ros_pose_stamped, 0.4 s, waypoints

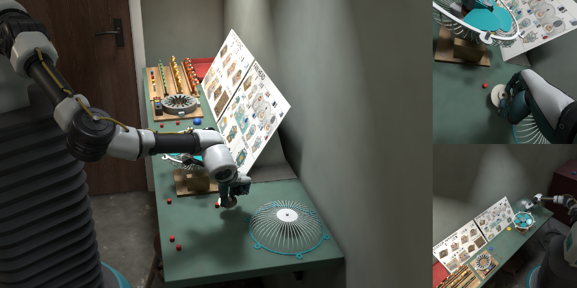R 378 -567 47, -1 0 -100, 92 40 -1, 8, tips 18 30 106, 18 63 108, 6 44 64, -10 41 57, -21 41 52. Base. Camera -333 -1347 848, 56 66 -50, 76 -65 -1
pose: {position: {x: 0.3779, y: -0.5669, z: 0.0471}, orientation: {x: -0.549, y: -0.836, z: 0.002, w: 0.005}}
gripper: {position: 0.0080}
thumb: {thumb_x: 0.0180, thumb_y: 0.0302, thumb_z: 0.1065}
index: {index_x: 0.0177, index_y: 0.0626, index_z: 0.1079}
middle: {middle_x: 0.0065, middle_y: 0.0437, middle_z: 0.0644}
ring: {ring_x: -0.0096, ring_y: 0.0412, ring_z: 0.0571}
little: {little_x: -0.0214, little_y: 0.0407, little_z: 0.0522}
base: {forward: 0.0000, left: 0.0000, turn_left: 0.000}

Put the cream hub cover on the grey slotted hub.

pose: {position: {x: 0.4130, y: -0.5313, z: 0.1329}, orientation: {x: -0.546, y: -0.838, z: 0.000, w: 0.000}}
gripper: {position: 0.0000}
thumb: {thumb_x: 0.0180, thumb_y: 0.0347, thumb_z: 0.1036}
index: {index_x: 0.0190, index_y: 0.0566, index_z: 0.1052}
middle: {middle_x: 0.0065, middle_y: 0.0445, middle_z: 0.0631}
ring: {ring_x: -0.0105, ring_y: 0.0419, ring_z: 0.0566}
little: {little_x: -0.0216, little_y: 0.0422, little_z: 0.0508}
base: {forward: 0.0000, left: -0.0003, turn_left: 0.000}
